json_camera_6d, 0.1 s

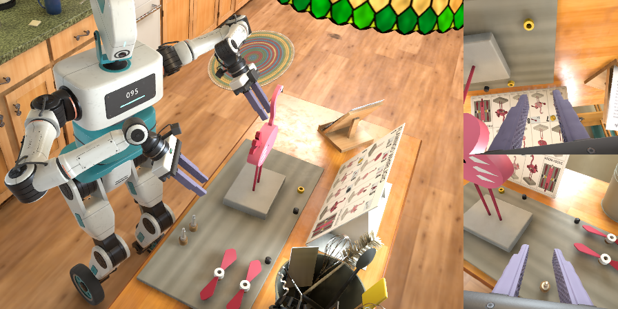R -86 89 1347, 63 58 51, -6 70 -71, 40. L 121 -144 1618, 54 78 32, 40 -57 72, 40. Base. Camera 1148, 9 -75 -66
{"right": {"position": [-0.086, 0.089, 1.347], "rotation": [0.771, -0.422, -0.478, -0.060, 0.698, -0.714], "gripper": 0.040}, "left": {"position": [0.121, -0.144, 1.618], "rotation": [-0.743, 0.264, 0.615, 0.396, -0.567, 0.722], "gripper": 0.040}, "base": [0.000, 0.000, 0.000]}

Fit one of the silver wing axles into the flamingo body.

{"right": {"position": [-0.104, 0.136, 1.369], "rotation": [0.808, -0.455, -0.374, 0.037, 0.674, -0.738], "gripper": 0.040}, "left": {"position": [0.121, -0.144, 1.618], "rotation": [-0.743, 0.264, 0.615, 0.395, -0.568, 0.722], "gripper": 0.040}, "base": [0.000, 0.000, 0.000]}
